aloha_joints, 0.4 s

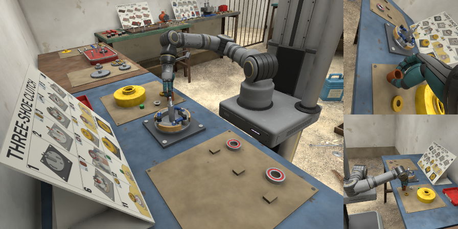R joints 106 85 107 112 -56 74 -37, 385 -165 34, 0 0 -100, 71 71 0, 24, tips 13 20 104, 20 58 105, 5 57 105. Torso joints 368. Base. Camera 731 495 405, -39 -75 -54, -86 51 -8
[1.855, 1.482, 1.875, 1.956, -0.983, 1.298, -0.650, 0.30, 0.013, 0.020, 0.104, 0.020, 0.058, 0.105, 0.005, 0.057, 0.105, 0.368, 0.000, 0.000, 0.000]

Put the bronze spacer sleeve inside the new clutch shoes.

[1.827, 1.443, 1.916, 1.938, -0.950, 1.310, -0.615, 0.11, 0.014, 0.034, 0.100, 0.019, 0.051, 0.103, 0.005, 0.051, 0.103, 0.368, 0.000, 0.000, 0.000]
